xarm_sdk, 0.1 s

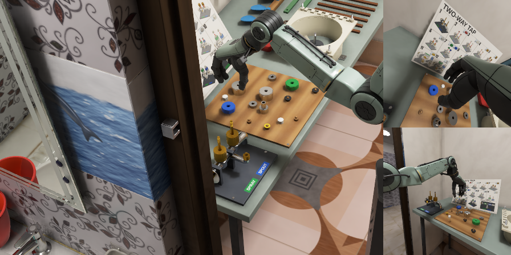R 379 507 131, -1 -1 -100, 56 83 -1, 52, tips 19 21 149, 31 92 150, 8 92 150, -13 49 80. Camera -1084 283 1347, 71 18 -68, 15 -98 -10
arm.set_servo_cartesian([379.4, 506.8, 131.1, -179.6, -0.1, 146.3])
arm.set_gripper_position(382)
arm.move_thumb(19.3, 20.8, 148.8)
arm.move_index(30.8, 91.8, 149.7)
arm.move_middle(8.3, 91.5, 149.9)
arm.move_ring(-13.4, 48.6, 79.6)

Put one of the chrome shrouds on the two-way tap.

arm.set_servo_cartesian([427.7, 505.7, 110.7, -180.1, -0.1, 151.1])
arm.set_gripper_position(383)
arm.move_thumb(19.4, 20.8, 148.8)
arm.move_index(30.9, 91.2, 149.7)
arm.move_ring(-13.4, 48.5, 79.5)
